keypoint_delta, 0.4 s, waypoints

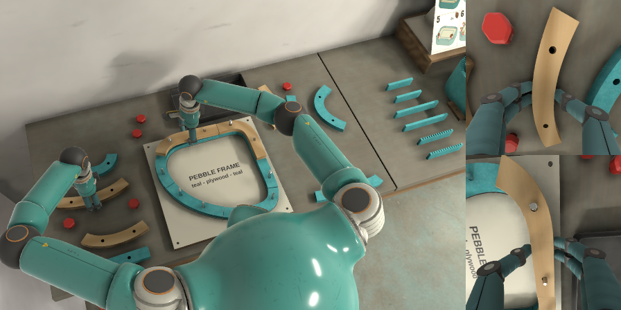R -95 1263 829, -7 100 -2, -32 -1 95, 30, tips 0 -25 145, 12 21 146, -12 22 147. L -378 1307 616, 0 100 0, -35 0 94, 29, tips 0 24 145, 12 -23 146, -12 -23 147. Base. Camera 1325, 3 86 51, 100 -4 0

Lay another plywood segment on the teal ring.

R499498494497502526507498498t500513496i500491497m500489497 L499500500506500487495500514t500488496i500511497m500511497 B500500500
